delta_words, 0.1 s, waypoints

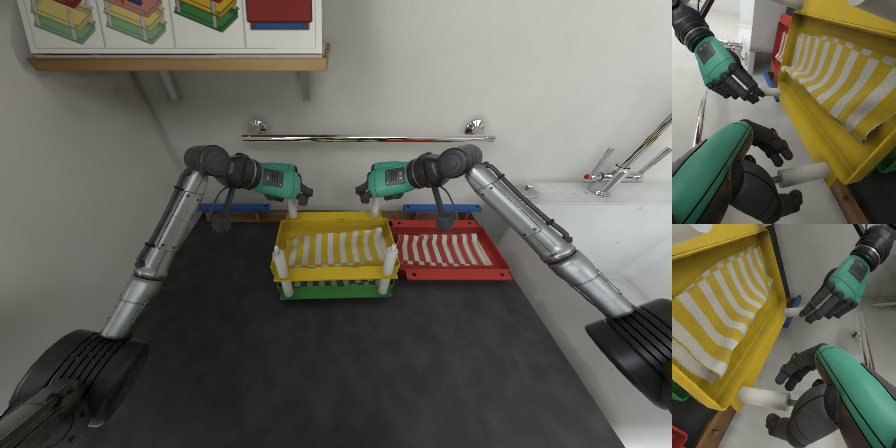R 104 345 465, -1 77 63, -100 -1 0, 36, tips 15 22 124, 24 72 126, 6 72 125, -10 40 65, -22 39 59. L -114 345 459, -2 77 63, -100 -2 0, 36, tips 15 -21 124, 24 -72 125, 6 -72 125, -10 -40 66, -22 -40 59. Base. Head 0 33. Camera 510, 0 69 73, 100 0 0

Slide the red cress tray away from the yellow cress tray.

R up 15 near 5 tipleft 1 close 1t500499500i500499500m500500500r500500500l500500500 L up 15 near 5 tipright 1 open 1t500500500i500501500m500500500r500500500l501501501 B499500500 E502500
